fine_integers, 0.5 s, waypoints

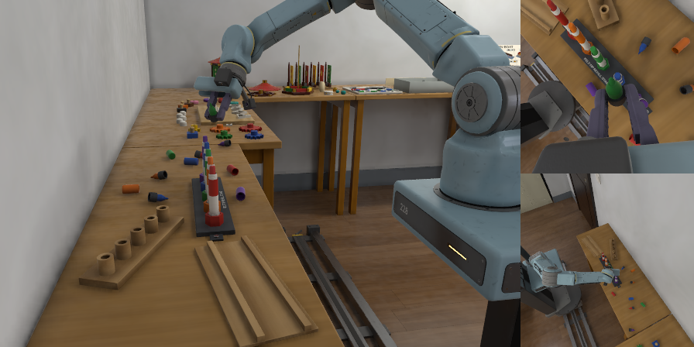R 521 -293 182, 35 55 -76, 85 -53 1, 20. Base. Camera 589 703 361, -15 -94 -30, -99 16 0
52110,-29323,18205,-23391,-12999,-8696,1959,0,0,0

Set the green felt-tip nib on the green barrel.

53310,-21920,17705,-23255,-7265,-14311,64,-1,-31,0
